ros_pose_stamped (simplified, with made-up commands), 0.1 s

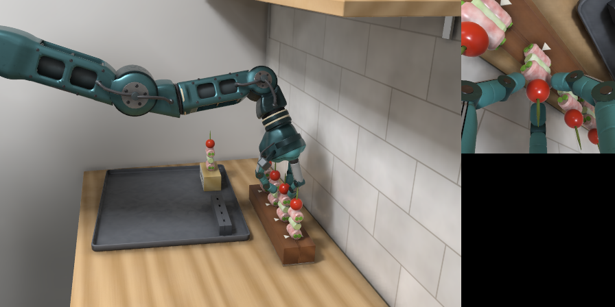R 719 -20 131, 16 18 -97, -31 94 13, 33, tips 0 -25 153, 21 12 152, -22 13 153. Base. Camera 355 -980 587, 22 91 -35, 97 -24 1
pose: {position: {x: 0.7190, y: -0.0198, z: 0.1312}, orientation: {x: -0.149, y: 0.981, z: 0.080, w: 0.095}}
gripper: {position: 0.0332}
thumb: {thumb_x: 0.0000, thumb_y: -0.0250, thumb_z: 0.1526}
index: {index_x: 0.0211, index_y: 0.0122, index_z: 0.1523}
middle: {middle_x: -0.0219, middle_y: 0.0127, middle_z: 0.1526}
base: {forward: 0.0000, left: 0.0000, turn_left: 0.000}

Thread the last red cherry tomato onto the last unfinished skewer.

pose: {position: {x: 0.7186, y: -0.0200, z: 0.1381}, orientation: {x: -0.149, y: 0.981, z: 0.080, w: 0.094}}
gripper: {position: 0.0341}
thumb: {thumb_x: 0.0000, thumb_y: -0.0254, thumb_z: 0.1526}
index: {index_x: 0.0216, index_y: 0.0132, index_z: 0.1523}
middle: {middle_x: -0.0228, middle_y: 0.0129, middle_z: 0.1526}
